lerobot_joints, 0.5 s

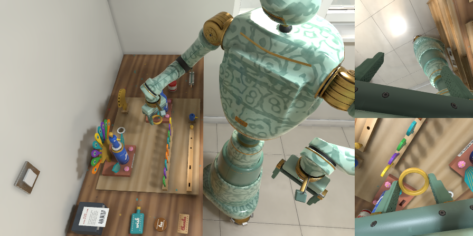R joints 1 35 -3 117 92 -141 -16, 326 -345 196, 1 -1 -100, 100 0 1, 55. L joints 112 73 -110 138 126 -103 96, 291 288 386, 0 0 -100, 0 -100 0, 110. Torso joints 562. Base. Camera 709 254 1126, -39 -45 -80, -71 70 -5
{"right_j1.pos": 0.7, "right_j2.pos": 34.8, "right_j3.pos": -3.4, "right_j4.pos": 117.3, "right_j5.pos": 91.8, "right_j6.pos": -141.3, "right_j7.pos": -16.4, "right_grip.pos": 50, "left_j1.pos": 111.6, "left_j2.pos": 73.3, "left_j3.pos": -110.2, "left_j4.pos": 138.1, "left_j5.pos": 126.0, "left_j6.pos": -103.1, "left_j7.pos": 95.8, "left_grip.pos": 100, "t1.pos": 562.0, "forward.pos": 0.0, "left.pos": 0.0, "turn_left.pos": 0.0}

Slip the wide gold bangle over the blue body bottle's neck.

{"right_j1.pos": -24.6, "right_j2.pos": 45.7, "right_j3.pos": 21.5, "right_j4.pos": 128.3, "right_j5.pos": 101.0, "right_j6.pos": -133.2, "right_j7.pos": 4.6, "right_grip.pos": 47, "left_j1.pos": 111.8, "left_j2.pos": 73.2, "left_j3.pos": -110.2, "left_j4.pos": 138.1, "left_j5.pos": 126.2, "left_j6.pos": -103.2, "left_j7.pos": 96.0, "left_grip.pos": 100, "t1.pos": 561.3, "forward.pos": 0.0, "left.pos": 0.0, "turn_left.pos": 0.0}
